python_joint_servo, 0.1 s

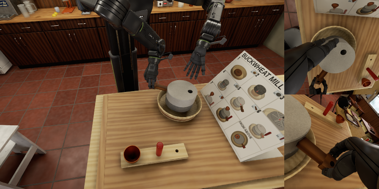R joints 98 -2 -133 107 69 -80 164, 424 -29 120, 3 3 -100, 66 -75 0, 28, tips 13 18 104, 19 59 106, 5 59 105, -9 36 47, -18 35 43. L joints 74 58 -89 108 89 -45 161, 527 126 228, 41 -87 -28, 12 -25 96, 40, tips 58 -74 73, 29 -122 79, 5 -131 83, -19 -123 80, -41 -103 70. Torso joints 836. Base. Camera 894 -334 633, -62 31 -73, 47 88 -2
right.servo_j([1.718, -0.034, -2.323, 1.862, 1.209, -1.402, 2.870])
right.gripper.move(0.028)
right.move_thumb(0.013, 0.018, 0.104)
right.move_index(0.019, 0.059, 0.106)
right.move_middle(0.005, 0.059, 0.105)
right.move_ring(-0.009, 0.036, 0.047)
right.move_little(-0.018, 0.035, 0.043)
left.servo_j([1.290, 1.008, -1.552, 1.891, 1.555, -0.790, 2.817])
left.gripper.move(0.040)
left.move_thumb(0.058, -0.074, 0.073)
left.move_index(0.029, -0.122, 0.079)
left.move_middle(0.005, -0.131, 0.083)
left.move_ring(-0.019, -0.123, 0.080)
left.move_little(-0.041, -0.103, 0.070)
torso.move(0.836)
base.move(0.000, 0.000, 0.000)

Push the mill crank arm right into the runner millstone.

right.servo_j([1.715, -0.042, -2.317, 1.833, 1.216, -1.399, 2.848])
right.gripper.move(0.013)
right.move_thumb(0.017, 0.054, 0.089)
right.move_index(0.017, 0.039, 0.099)
right.move_middle(0.005, 0.041, 0.098)
right.move_ring(-0.009, 0.035, 0.047)
left.move_index(0.028, -0.123, 0.078)
left.move_middle(0.005, -0.132, 0.082)
left.move_ring(-0.019, -0.124, 0.079)
left.move_little(-0.041, -0.104, 0.069)
